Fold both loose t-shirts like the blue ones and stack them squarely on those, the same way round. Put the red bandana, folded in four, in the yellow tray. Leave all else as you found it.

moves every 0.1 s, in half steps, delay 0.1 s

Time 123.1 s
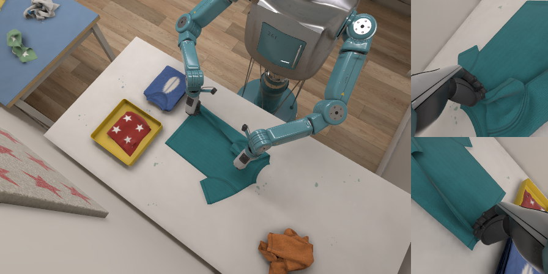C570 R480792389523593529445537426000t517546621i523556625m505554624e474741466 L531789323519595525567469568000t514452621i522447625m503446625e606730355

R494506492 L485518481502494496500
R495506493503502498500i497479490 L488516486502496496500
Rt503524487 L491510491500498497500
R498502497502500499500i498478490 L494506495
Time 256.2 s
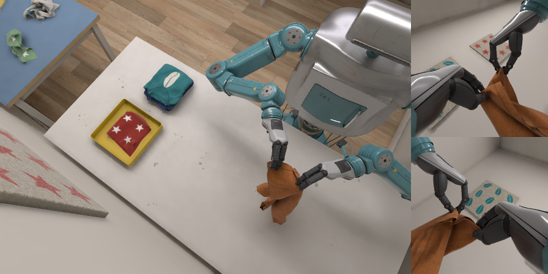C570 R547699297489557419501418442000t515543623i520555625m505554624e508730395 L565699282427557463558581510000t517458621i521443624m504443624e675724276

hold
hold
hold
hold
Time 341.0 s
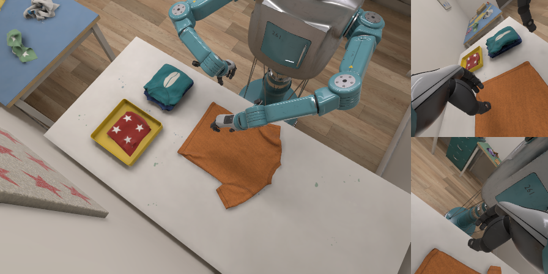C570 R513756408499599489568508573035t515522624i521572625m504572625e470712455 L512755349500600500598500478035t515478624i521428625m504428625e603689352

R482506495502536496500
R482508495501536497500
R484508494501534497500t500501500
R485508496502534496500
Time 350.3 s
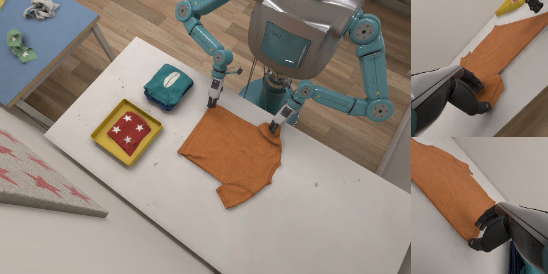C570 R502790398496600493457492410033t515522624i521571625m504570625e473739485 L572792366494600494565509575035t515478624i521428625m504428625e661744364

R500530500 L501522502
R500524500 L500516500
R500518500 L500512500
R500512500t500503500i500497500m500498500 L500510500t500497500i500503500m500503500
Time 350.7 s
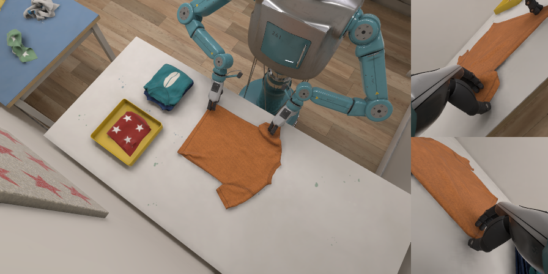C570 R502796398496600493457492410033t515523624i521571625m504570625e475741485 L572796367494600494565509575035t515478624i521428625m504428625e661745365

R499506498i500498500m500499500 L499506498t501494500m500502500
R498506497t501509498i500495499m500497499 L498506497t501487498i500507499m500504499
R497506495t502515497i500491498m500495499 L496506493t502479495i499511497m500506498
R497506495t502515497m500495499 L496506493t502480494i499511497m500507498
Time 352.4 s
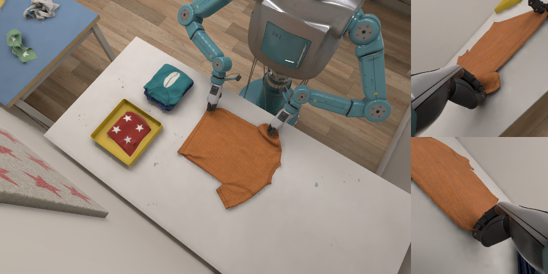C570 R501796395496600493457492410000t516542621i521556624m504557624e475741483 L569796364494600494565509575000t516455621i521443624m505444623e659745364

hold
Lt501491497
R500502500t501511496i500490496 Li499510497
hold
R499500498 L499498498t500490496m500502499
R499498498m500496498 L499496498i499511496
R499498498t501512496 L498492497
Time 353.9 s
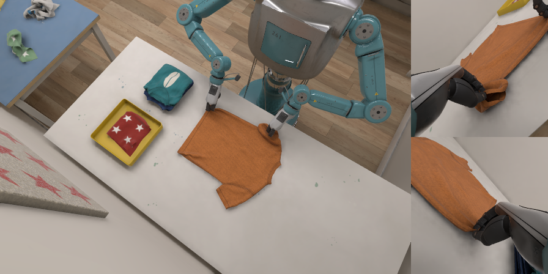C570 R499793393496600493457492410000t516543622i521557625m504556624e474739481 L566789359494600494565509575000t517455622i521443625m504446624e656742361

R496492493 L487478480
R493492493 L485478478
R493490490 L483476475e484484484
R492490488 L481476472
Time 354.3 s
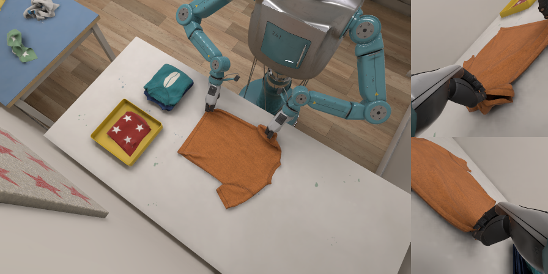C570 R498792391496600493457492410000t516543622i521557625m504556624e473738480 L563784355494600494565509575000t517455622i521443625m504447624e653740358

R492492488 L480476470
R490492490 L480478467
R492492488 L479482469
R492496488 L479488469
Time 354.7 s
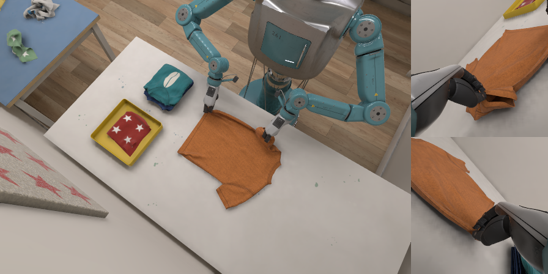C570 R496790389496600493457492410000t516543622i521557625m504556624e473738479 L559779348494600494565509575000t517455622i521443625m504447624e650737356

R493498490 L480494470
R493500490 L483502471
R493502490 L481508472
R493504490 L481512472
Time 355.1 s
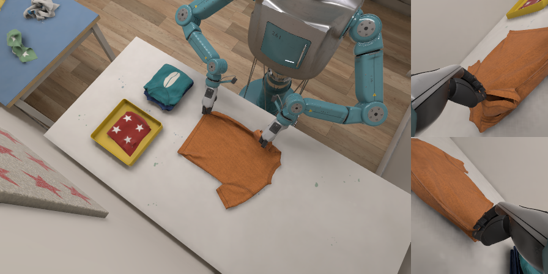C570 R495789387496600493457492410000t516543622i521557625m504556624e473738477 L555779342495600494565508575000t517455622i521443625m504447624e646737355

R494504492 L481516472
R494504492 L481518472
R494504492 L482520474
R494506492 L483520475e484498498
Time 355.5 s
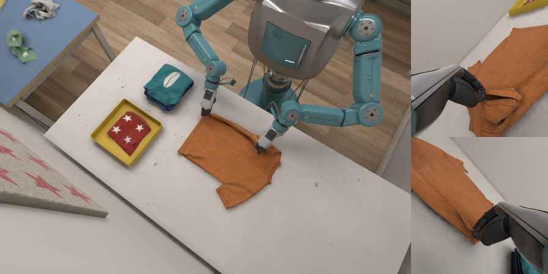C570 R494790385496600493457492410000t516543622i521557625m504556624e473738476 L551782336494600494565508575000t517455622i521443625m504447624e643738355

R496506493 L484520477
R497504495 L485518478
R497504495 L487518480
R497504495 L488514482
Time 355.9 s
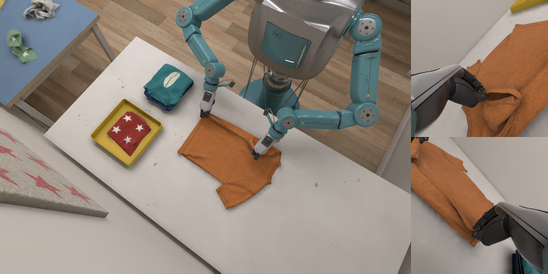C570 R493791383496600493457492410000t516543622i521557625m504556624e474738475 L547786331494600494565508575000t517455622i521443625m504447624e639738355

R497504495 L490514485
L490512490
R498502497 L494510492
L496508493
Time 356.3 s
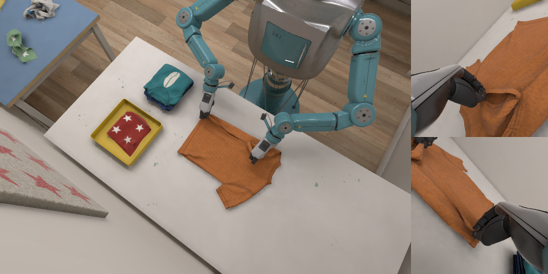C570 R492792383496600493457492410000t516543622i521557625m504556624e474738475 L545789328494600494565509575000t517455622i521443625m504447624e637738355

R499502498 L497506495
L498502497
L499500498
hold
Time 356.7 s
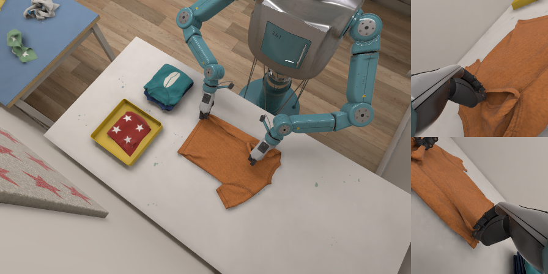C570 R492792382496600493457492410000t516543622i521557625m504556624e474738475 L545790327494600494565509575000t517455622i521443625m504447624e637739355

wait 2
L498500497
R499500498 L496502493
R497500495 L493502490
R496500493 L491500487
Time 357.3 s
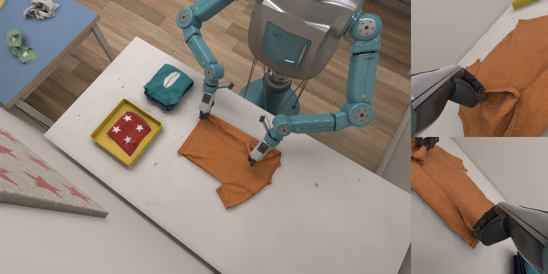C570 R492792382496600493457492410000t516543622i521557625m504556624e474738474 L544790326494600494565509575000t517455622i521443625m504447624e636739355

R496500493 L490500482
R496502493 L490502482
R496502493 L490502482
R496500493 L490502485
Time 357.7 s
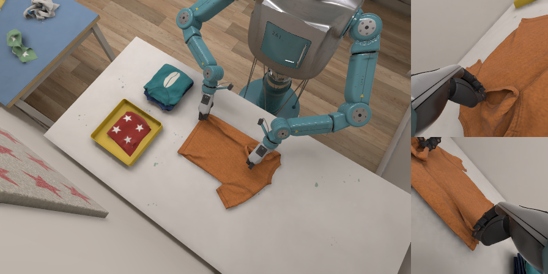C570 R491793381496600493457492410000t516543622i521557625m504556624e474738473 L542791323494600494565509575000t517455622i521443625m504447624e633738355

R496500493 L490500485
R496502493 L490502482
R496502493 L490502482
R497500495 L490502485
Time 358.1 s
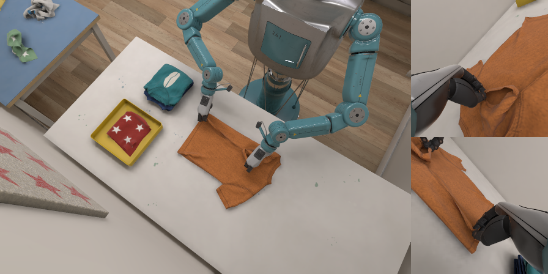C570 R490793379496600493457492410000t516543622i521557625m504556624e475738472 L540791319494600494565509575000t517455622i521443625m504447624e630737355

R497500495 L492500488
L496500491
R499500498
L499500498
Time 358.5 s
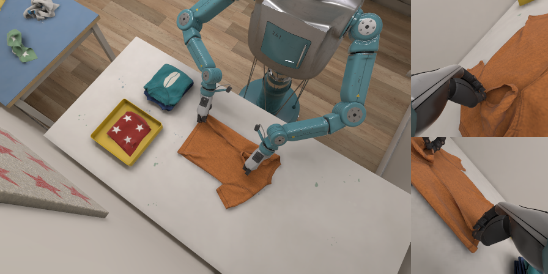C570 R489793378496600493457492410000t516543622i521557625m504556624e475738472 L539791317494600494565509575000t517455622i521443625m504447624e628737355

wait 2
R499500498 L499500498
R498500497t500507497i500492497m500498499 L498500497t500494497i499509497m500501499
R497500495t499498500i500499499m500502500 L497500495t499504501i500501499m500496501
Rt499491502i500503501m500505501 L495498496t499510502i500498500m500494501
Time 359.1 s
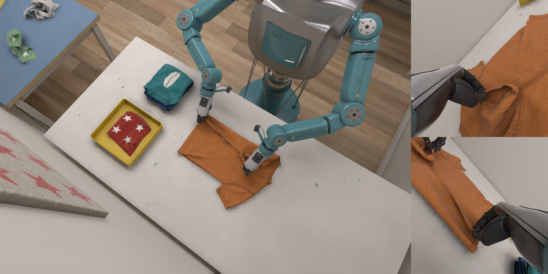C570 R489793378496600493457492410000t516542622i521556625m504556624e475738472 L538791316494600494565509575000t516455622i521443625m504446624e628737355

R499500496t499488502i500507501m500507501 L495498496t499515503i500494501m500491502
R498498494i500506501m500505501 Lt499511502i500496501m500496501
R498498494t500493501i500506500m500505500 L498500497t499509501i500494501m500494501
R499500496t500498500i500502500m500502500 L497500495t500502500i500498500m500498500
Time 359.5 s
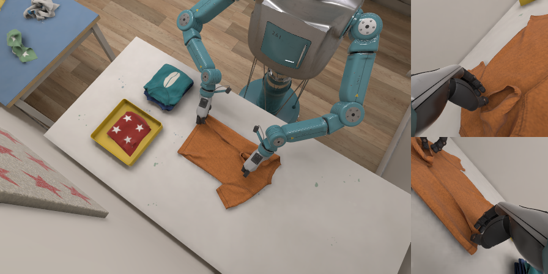C570 R489793377496600493457492410016t515531624i521562625m504562625e475738471 L537791316494600493565509575015t515469625i521439626m504439625e627737355

R498500497t500496500i500504500m500504500 L497500495t500504500i500495500m500495500
R497500495t500498500i500502500m500502500e497494495 L498500497t500501500i500499500m500499500
R497500495t500495500i500505500m500505500 L498498497t500505500i500495500m500495500
R497498495t500497500i500502500m500502500 L497498495t500502500i500498500m500498500
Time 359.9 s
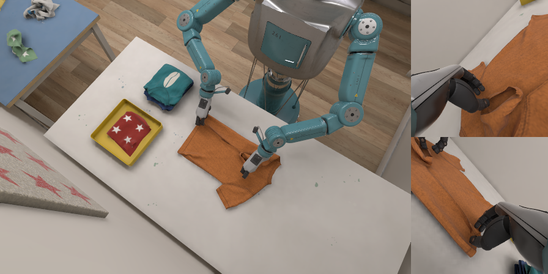C570 R488793376496600493457492410023t515528624i521566625m504566625e475737470 L537791315494600493565509575022t515472625i521435626m504435626e626737355

R497488495t500497500i500503500m500503500 L496490493t500504500i500496500m500496500
R494478492t500498500i500502500m500502500 L493480493t500501500i500499500m500499500
R490472490t500498500 L493474490t500503500i500497500m500497500e493480490
R488468489 L494472487t500502500i500499500m500499500
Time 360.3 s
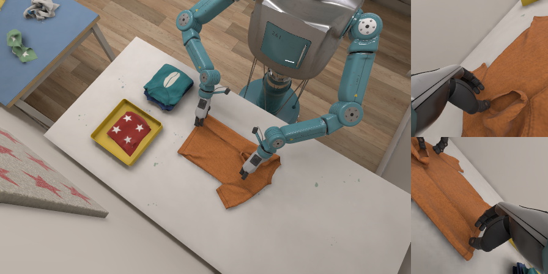C570 R487790374496600493457492410030t515525624i521570625m504570625e474736469 L536788313494600493565509575029t515475624i521431626m504431626e625734354

R485466488500498500500 L495470486500502500500i500498500m500498500
R484466487500496500500 L497470488500506500500
R482470488500494500500 L503472486499508498500
R479470490501492502500 L506474484499510498500t500501500
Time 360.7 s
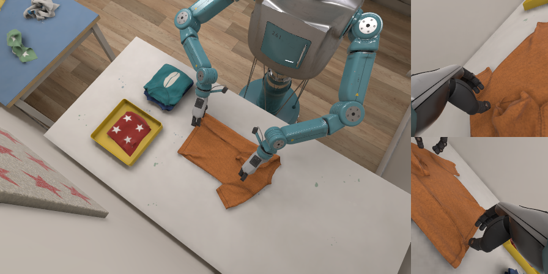C570 R484783372496600493459492409031t515524624i521570625m504570625e472732467 L535782311494600493567509573032t515477624i521429626m504429626e624731352

R476470492501492502500 L508474483499512498500
R473470492501494502500 L509472482500512500500
R470474491501494502500 L513474479500512500500
R468474492499494503500 L516474477499512498500i500499500m500499500
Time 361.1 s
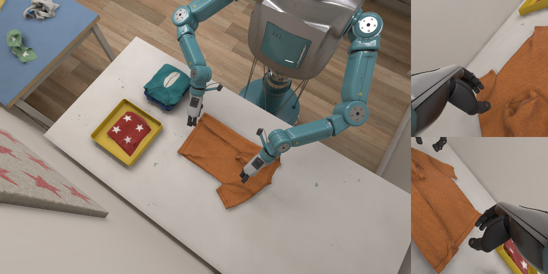C570 R479776370496600494464493407032t515524624i521570625m504570625e470728467 L537776307494600493573508567033t515477624i521429626m504429626e626727350

R468476492500492500500 L519476478499510498500
R469478494500494500500 L518480480500510500500
R475484495501496502500 L516484484500508500500
R482490498501496502500 L514488488500506500500
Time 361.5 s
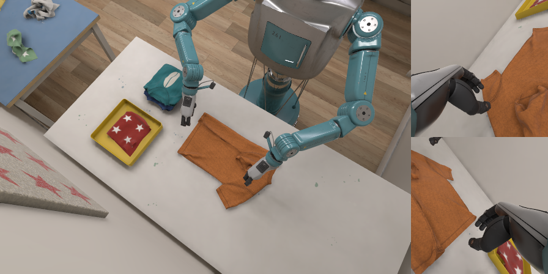C570 R472772369495600494468492406032t515524624i521570625m504570625e469725467 L540771302495600493578509561034t515477624i521428626m504428626e629724349

R490494500
hold
hold
hold
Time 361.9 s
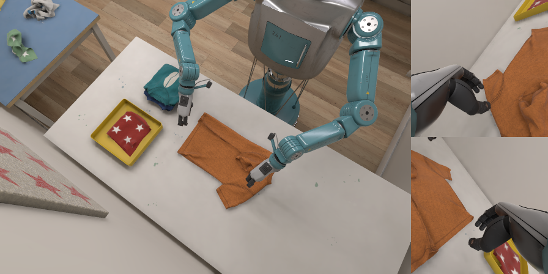C570 R470770368495600494470493405032t515524624i521570625m504570625e469724467 L542770301494600493580509560034t515477624i521428626m504428626e630724349

B504500500
B516500499
B531500498
B544500498
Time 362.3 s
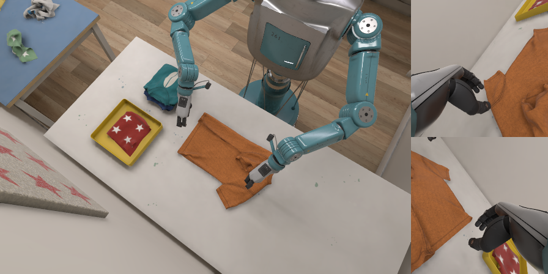C570 R467770364495600494469492405032t515524624i521570625m504570625e465724462 L538770297494600493580509560034t515477624i521428626m504428626e626724343

B552499498
B555499498
B552500498
B544500498
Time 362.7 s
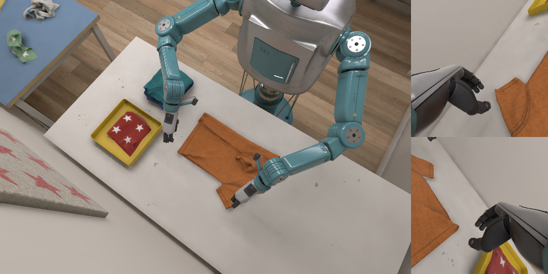C570 R452771345495600494469493405032t515524624i521570625m504570625e452724443 L523770277494600493580508559034t515477624i521428626m504428626e612724324

B532500498
B516500499
L502496503
hold
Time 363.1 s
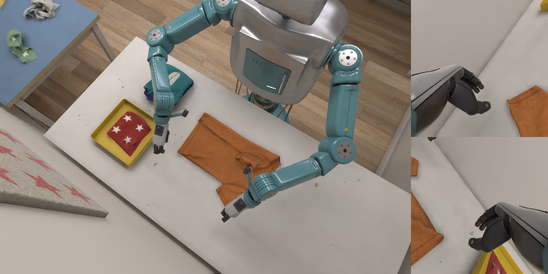C570 R447771338495600494468493405032t515524624i521570625m504570625e447724436 L517771270495600494580508559034t515477624i521428626m504428626e606724316

hold
hold
hold
hold
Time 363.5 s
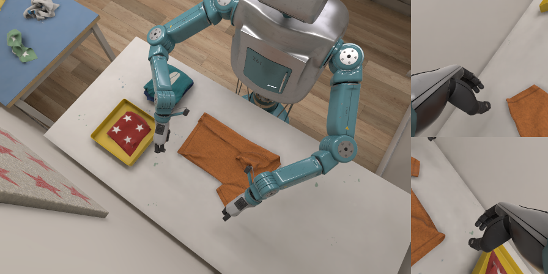C570 R447771338495600494468493405032t515524624i521570625m504570625e447724437 L518770270494600493580508559034t515477624i521428626m504428626e607724317

hold
R504504499502502499500 L497502502502498499500
R512508499 L495506503502494499500t500501500
R520514498503504498500 L493510507503492498500
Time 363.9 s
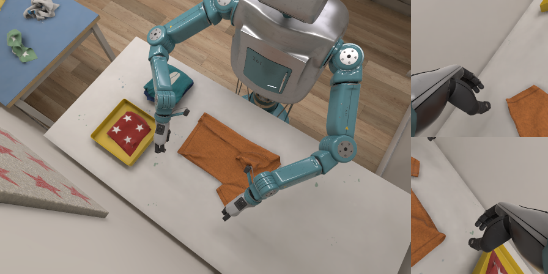C570 R448771338495600495467494406032t515524624i521570625m504570625e447725436 L517771271495600494579508561034t515478624i521428626m504428626e606724317

R525520497505506497500 L491516511505490497500
R528524495505506497500 L489520512505486497500
R527528496505508497500 L491524511504484495500
R527528496505508497500 L491526511505486497500
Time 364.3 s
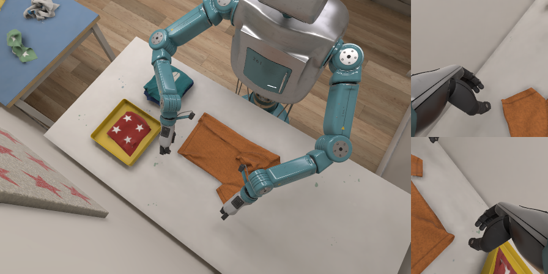C570 R454776338498600498463498407032t515524624i521570625m504570625e449728433 L515775273498600497573503568035t515478624i521428626m504428626e602726318

R525530497507508495500t500501500 L492528510507486495500
R522530497507508495500m500499500 L492530510507486495500
R519530499505508497500 L492532510504484495500t501501500i500499500m500499500
R517530500505508497500 L494532509504484495500
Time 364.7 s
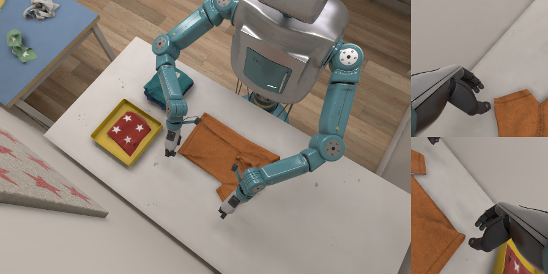C570 R459783337501600503457503410030t515524624i521570625m504570625e452731430 L514781275501600501566498576035t515478624i521428626m504428626e597728320

R514532500505508497500 L496534508505486497500
R512534499505506497500i500499500 L496536505505488497500
R510534500 L497536507505490497500
R508532501502502499500 L499536506
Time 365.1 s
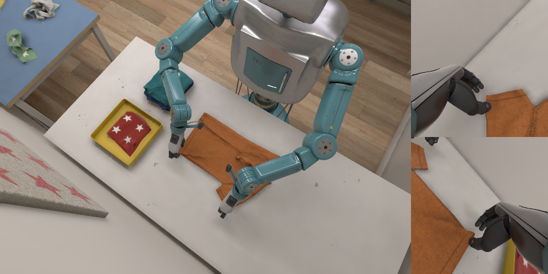C570 R462790337503600506454507412030t515524624i521569625m504569625e455734428 L513789277504600505558493581037t515479624i521427626m504427626e593730322

R506530501 L499536506500498500500
R503524500 L500530503
R501518502 L501520502
R501514502 L501514502
